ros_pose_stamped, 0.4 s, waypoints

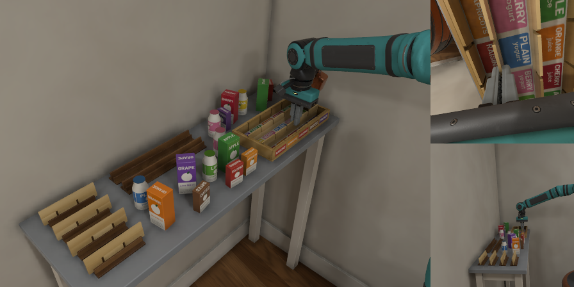R 672 -25 46, 0 0 -100, 95 30 0, 3. Camera -95 701 685, 71 -40 -58, -49 -87 0
pose: {position: {x: 0.6718, y: -0.0253, z: 0.0458}, orientation: {x: -0.591, y: -0.807, z: -0.001, w: 0.001}}
gripper: {position: 0.0029}

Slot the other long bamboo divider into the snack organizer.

pose: {position: {x: 0.6718, y: -0.0254, z: 0.0438}, orientation: {x: -0.591, y: -0.807, z: -0.001, w: 0.001}}
gripper: {position: 0.0178}
